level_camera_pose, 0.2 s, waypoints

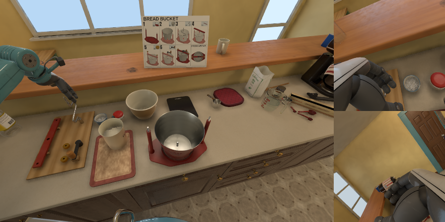R 484 60 364, 8 14 99, 100 0 -8, 40, tips 15 19 124, 21 74 125, 4 74 125. L -417 387 456, 36 93 -13, 54 -32 -78, 30, tips 15 -24 125, 24 -69 126, 6 -69 125. Base. Head 5 46. Camera 643, 0 72 70, 100 0 0
R621515341508514599600500492040t500500500i500500500m500500500 L396597364536593487554468422030t500500500i500500500m500500500 B500500500 E500500

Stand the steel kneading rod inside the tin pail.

Rt500501500 L392598369528595489564473428030m500501500
